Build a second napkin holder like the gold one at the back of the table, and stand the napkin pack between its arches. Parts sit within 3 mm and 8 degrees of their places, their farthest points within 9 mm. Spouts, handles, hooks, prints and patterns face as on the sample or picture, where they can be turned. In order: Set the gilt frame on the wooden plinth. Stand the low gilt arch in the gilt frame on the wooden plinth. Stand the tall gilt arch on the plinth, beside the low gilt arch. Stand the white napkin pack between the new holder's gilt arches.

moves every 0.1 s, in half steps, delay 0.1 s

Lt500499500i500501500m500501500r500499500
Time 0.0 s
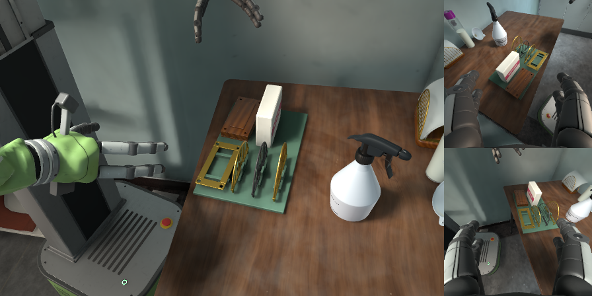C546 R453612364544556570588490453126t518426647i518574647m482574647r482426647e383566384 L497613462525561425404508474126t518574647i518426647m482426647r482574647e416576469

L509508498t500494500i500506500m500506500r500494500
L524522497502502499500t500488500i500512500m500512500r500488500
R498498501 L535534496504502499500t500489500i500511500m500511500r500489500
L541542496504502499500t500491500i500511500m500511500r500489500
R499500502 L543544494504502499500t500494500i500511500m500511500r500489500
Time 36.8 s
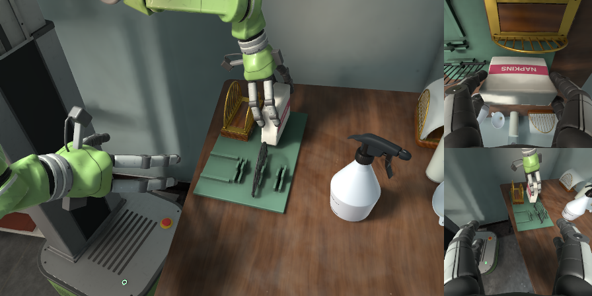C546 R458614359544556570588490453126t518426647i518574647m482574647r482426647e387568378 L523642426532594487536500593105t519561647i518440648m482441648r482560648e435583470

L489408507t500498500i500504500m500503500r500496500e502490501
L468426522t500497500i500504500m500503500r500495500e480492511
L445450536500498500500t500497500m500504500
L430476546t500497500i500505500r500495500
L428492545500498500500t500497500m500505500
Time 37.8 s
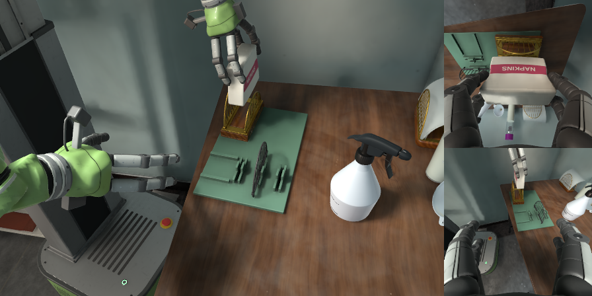C546 R458614359544556570588490453126t518426647i518574647m482574647r482426647e387568378 L504623438533594488534500594100t519558647i518442647m482442647r482557647e416580480

Lt500499500m500502500
Li500502500
L498502501r500498500
L495518503503498503500
L493538502505498504500
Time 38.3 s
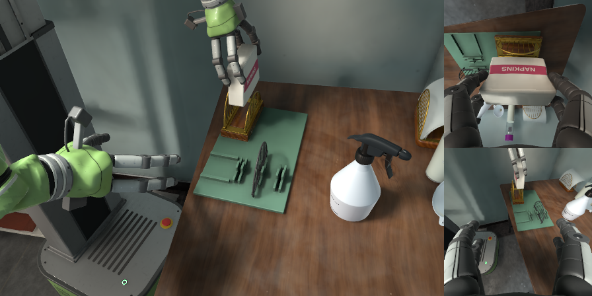C546 R458614359544556570588490453126t518426647i518574647m482574647r482426647e387568378 L505624438533594488534500594101t519559647i518442646m482442646r482558647e416580479

L493558502m500502500
L496568501
L498560501
L498544501
L499522502
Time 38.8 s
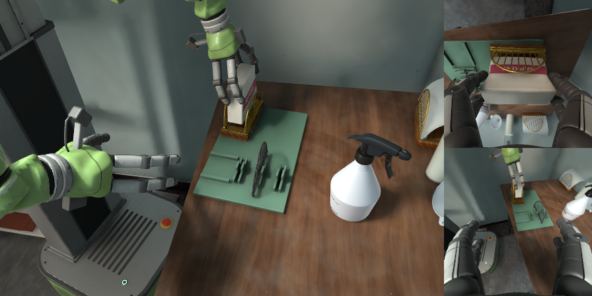C546 R458614359544556570588490453126t518426647i518574647m482574647r482426647e387568378 L504638439531595491533499594101t519559647i518442646m482442646r482558646e416582480

L498506501
hold
hold
L499500502
L499502502t500503501i500498501m500498501r500502501
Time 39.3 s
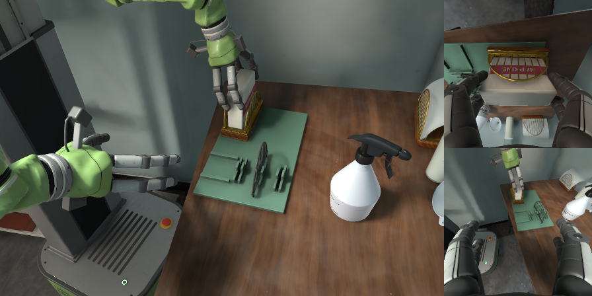C546 R458614359544556570588490453126t518426647i518574647m482574647r482426647e387568378 L504641439531595490533499594101t519559647i518442646m482442646r482558646e416583480

Lt500510501i500490501m500490501r500510501
L499498502t500513500i500486500m500486500r500514500
L499488502t500510499i500489500m500489500r500511500
L500472500
L498454499
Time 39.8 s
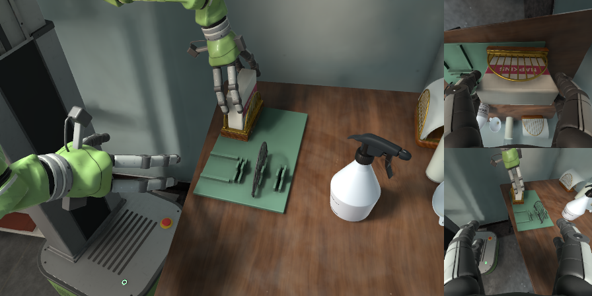C546 R458614359544556570588490453126t518426647i518574647m482574647r482426647e387568378 L504641439531595490533499594126t519572647i518428647m482427647r482572647e416582480

L498438501
L499428502
L499424502
L498436501
L498452499
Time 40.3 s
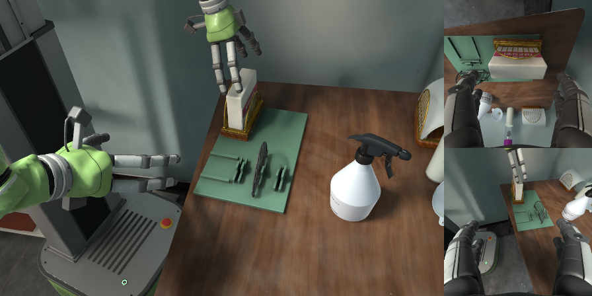C546 R458614359544556570588490453126t518426647i518574647m482574647r482426647e387568378 L504623439532594490533499594126t519574647i518426647m482426647r482574647e417579479

L500474500
hold
hold
hold
hold
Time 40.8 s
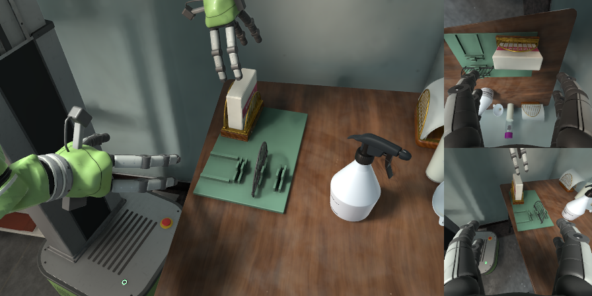C546 R458614359544556570588490453126t518426647i518574647m482574647r482426647e387568378 L504618439531595490533499594126t519574647i518426647m482426647r482574647e418578479

hold
hold
hold
hold
hold
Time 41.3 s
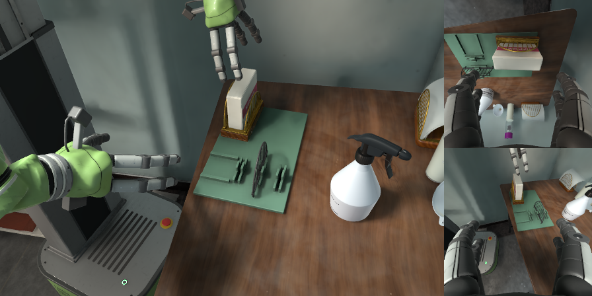C546 R458614359544556570588490453126t518426647i518574647m482574647r482426647e387568378 L504618439531595490533499594126t519574647i518426647m482426647r482574647e418578479

done
